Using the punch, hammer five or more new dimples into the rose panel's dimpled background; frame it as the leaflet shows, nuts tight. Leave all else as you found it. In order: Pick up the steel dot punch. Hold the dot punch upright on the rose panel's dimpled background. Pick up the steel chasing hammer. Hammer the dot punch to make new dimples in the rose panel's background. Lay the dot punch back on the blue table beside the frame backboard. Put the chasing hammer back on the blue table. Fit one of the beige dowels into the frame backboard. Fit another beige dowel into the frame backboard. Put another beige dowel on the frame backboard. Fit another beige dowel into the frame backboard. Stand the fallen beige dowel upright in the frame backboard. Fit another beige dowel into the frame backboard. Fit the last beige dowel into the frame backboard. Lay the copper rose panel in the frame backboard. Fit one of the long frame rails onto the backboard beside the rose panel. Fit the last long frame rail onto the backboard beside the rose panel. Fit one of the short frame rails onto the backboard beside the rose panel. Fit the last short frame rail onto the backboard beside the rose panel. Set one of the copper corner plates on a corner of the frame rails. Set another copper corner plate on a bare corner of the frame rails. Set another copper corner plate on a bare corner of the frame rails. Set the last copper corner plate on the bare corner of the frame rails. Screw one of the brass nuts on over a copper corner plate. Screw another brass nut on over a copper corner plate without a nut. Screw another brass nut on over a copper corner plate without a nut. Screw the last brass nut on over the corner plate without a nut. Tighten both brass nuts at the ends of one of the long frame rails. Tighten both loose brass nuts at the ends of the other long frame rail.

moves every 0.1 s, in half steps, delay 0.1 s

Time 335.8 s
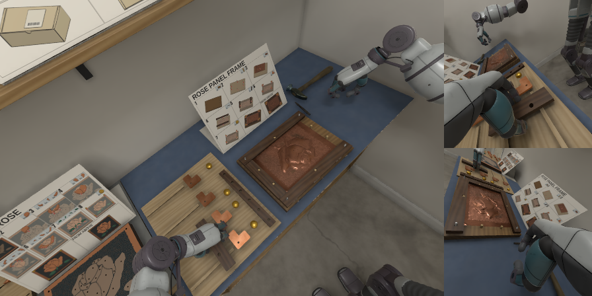C558 R602676408500600500400500503011t524536633i526581635m508554593e687650321 L460694273502600501421502439048t522476653i530408654m506408654e459600158

hold
Lt500496500i500503500m500503500
Lt500495500i500505500m500505500
hold
Lt499496500i500504500m500505500
Lt499496500i500504500m500505500
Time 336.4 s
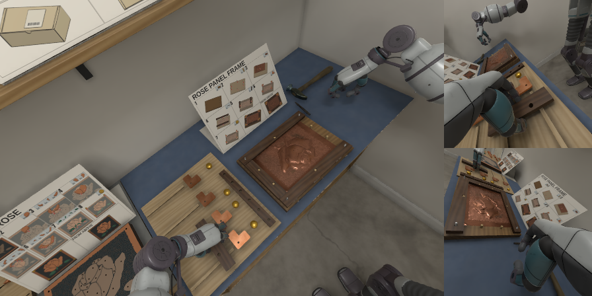C558 R602676408500600500400500503011t524536633i526581635m508554593e687650321 L460694273501600501421502439039t522472653i530413654m506412654e459600158

Lt500501500i499500500m499500500
Lt501494499i499503499m500501499
Lt501486497i500507498m500503498
Lt502481495i500511497m501506498
Lt501483496
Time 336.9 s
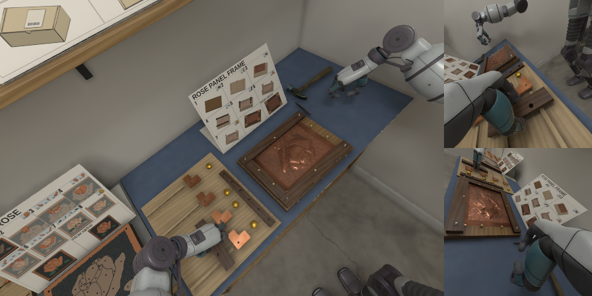C558 R602676408500600500400500503011t524536633i526581635m508554593e687650321 L460694273501600501421502439035t522470653i530414654m506414654e459600158

Lt501482496i500512497m500507498
Lt501483496
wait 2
L500492500
L500482500
L500470500
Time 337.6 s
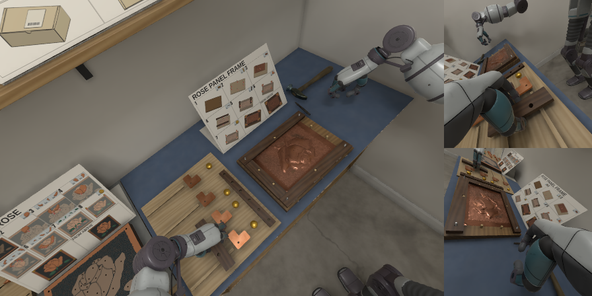C558 R601676408500600500400500503011t524536633i526581635m508554593e687650321 L460692273501600501421502439035t522470653i530415654m505414654e458599158

L501460502
L508442507
L521428519
L547438545
L574458567e494520539
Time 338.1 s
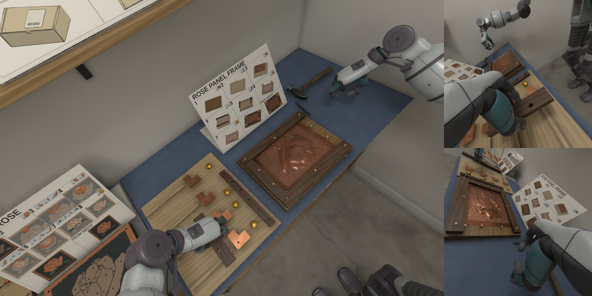C558 R601676408500600500400500503011t524536633i526581635m508554593e687650322 L466677277501600501421502439035t522470653i530415654m505414654e457595158

L589474581e496536555
L590480585e500544564
L591488584e503548572
L591488584
L593492583
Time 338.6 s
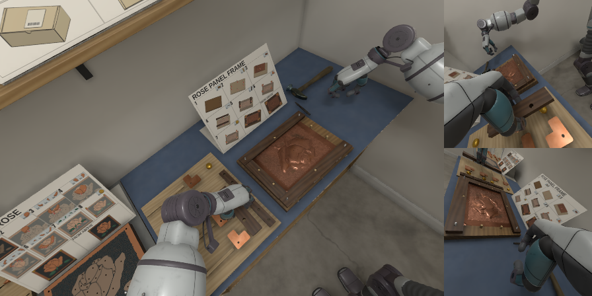C558 R602676408500600500400500503011t524536633i526581635m508554593e687650321 L490672300501600500421501439035t522470653i530415654m505414654e457607176

L591490584503500500500
L591494584
L591494584
L591496584e524536597
L591498584e526532597
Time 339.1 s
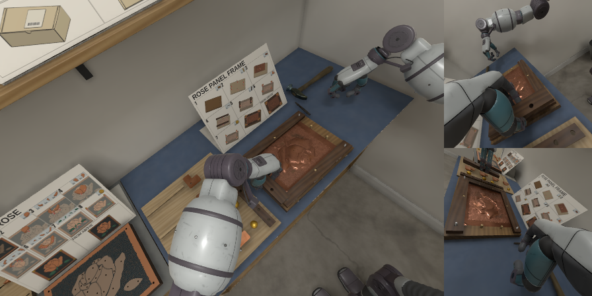C558 R602676408500600500400500503011t524536633i526581635m508554593e687650321 L515671323501600501421501439035t522470653i530415654m505414654e462619202

L591500584
L593504583
L590502583
L590504583
L591508584
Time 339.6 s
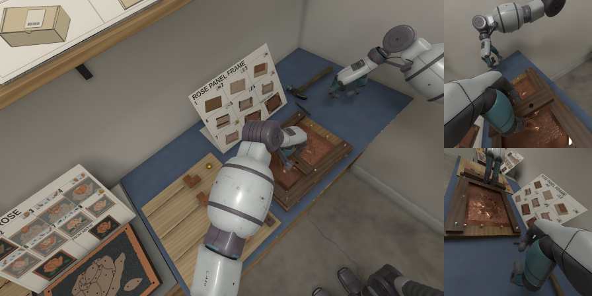C558 R602676408500600500400500503011t524536633i526581635m508554593e687650321 L540671346501600501421501439035t522470653i530415654m505414654e474628229

L593510583
L591510584e560510592
L590512583e563506590
L590516583e570508585
L587522578e572510578
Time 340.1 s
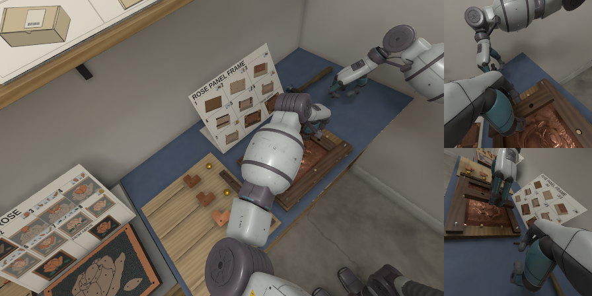C558 R602676408500600500400500503011t524536633i526581635m508554593e687650321 L565675369501600501421502439035t522470653i530415654m505414654e492631255

L568532562e563510558
L546542543
L522550523
L506550508
L498532501
